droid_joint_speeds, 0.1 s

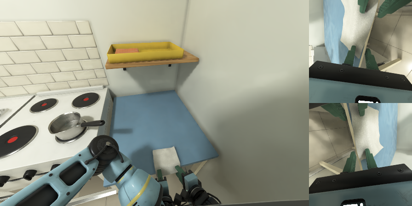R joints -13 19 -25 130 -12 -40 -68, 324 -133 798, 77 28 -57, 56 11 82, 27. L joints 80 -10 -130 107 14 -110 51, 310 -38 798, 82 4 -57, -56 -10 -82, 28. Torso joints 472. Base. Head -3 40. Camera 154 -4 1401, 76 -4 -64, -5 -100 0

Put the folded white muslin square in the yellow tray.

[0.04, -0.01, -0.01, 0.02, 0.01, -0.06, -0.01, 0.85, 0.04, 0.03, 0.04, 0.04, 0.02, -0.01, -0.03, 0.83, -0.001, 0.000, 0.000, 0.00, 0.00, 0.00]
